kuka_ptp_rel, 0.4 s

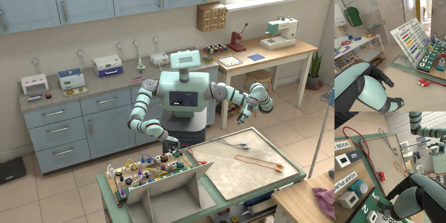R joints 79 26 -26 71 119 -107 -44, 601 -12 130, 37 21 -90, -48 88 1, 3, tips 14 27 105, 13 49 106, 6 37 54. L joints 26 75 31 118 131 -109 82, 429 333 243, 0 -50 -86, -100 0 0, 16, tips 13 -19 105, 12 -59 105, 5 -36 62. Torso joints 186. Base. Camera 1986 126 1320, -83 -11 -55, -11 99 -2

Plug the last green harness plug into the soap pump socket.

R: PTP_REL {A1 12.68, A2 -1.26, A3 -8.08, A4 -5.53, A5 7.57, A6 -3.11, A7 25.25}
R: GRIP(0.0)
L: PTP_REL {A1 0.10, A2 0.04, A3 -0.13, A4 -0.01, A5 -0.04, A6 0.04, A7 0.02}
L: GRIP(16.0)
